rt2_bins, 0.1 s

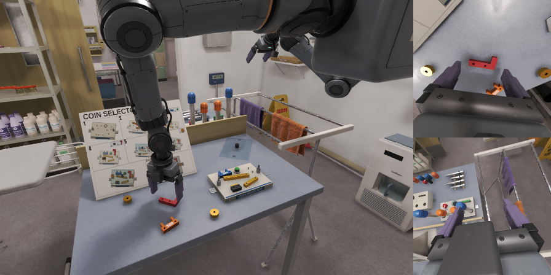R 608 -70 419, 70 0 -72, 0 -100 0, 94. L 224 538 51, 0 0 -100, -71 -70 0, 92. Base. Camera -359 627 547, 83 -35 -45, -39 -92 -2

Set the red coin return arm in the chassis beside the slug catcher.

0 128 128 128 128 128 128 0 128 128 120 128 128 128 5 128 128 128
